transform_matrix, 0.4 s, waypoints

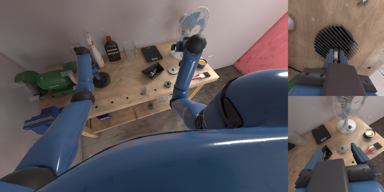R 553 -416 1178, 71 -30 -64, -39 -92 0, 94. L 706 165 952, 0 0 -100, -99 -16 0, 21. Camera 92 -21 1585, 46 -15 -88, -32 -95 0
right matrix: 0.592 -0.389 0.706 0.553 -0.253 -0.921 -0.296 -0.416 0.766 -0.004 -0.643 1.178; gripper: 0.094
left matrix: 0.162 -0.987 -0.002 0.706 -0.987 -0.162 -0.002 0.165 0.002 0.002 -1.000 0.952; gripper: 0.021

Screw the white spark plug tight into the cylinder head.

left matrix: 0.877 -0.480 0.000 0.707 -0.480 -0.877 -0.002 0.165 0.001 0.002 -1.000 0.954
